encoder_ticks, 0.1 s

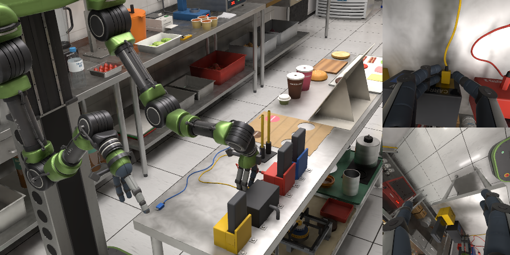R joints -5 4 133 -18 -82 -158, 538 -221 228, 32 0 -95, -88 37 -29, 126, tips 0 -75 146, 12 74 147, -12 74 147. L joints -7 33 65 -37 -101 -90, 652 205 54, -3 -6 -100, 1 100 -6, 22, tips 0 20 145, 12 -18 146, -12 -19 146. Torso joints 705. Base. Camera 1273 -908 965, -53 70 -47, 82 57 -7
1996,2090,3565,1846,1119,254,126,0,-75,146,12,74,147,-12,74,147,1967,2422,2789,1630,894,1019,22,0,20,145,12,-18,146,-12,-19,146,705,0,0,2048

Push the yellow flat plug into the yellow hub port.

1996,2090,3566,1845,1118,254,126,0,-75,146,12,74,147,-12,74,147,1969,2405,2861,1617,853,992,30,0,24,145,12,-23,146,-12,-23,146,705,0,0,2048
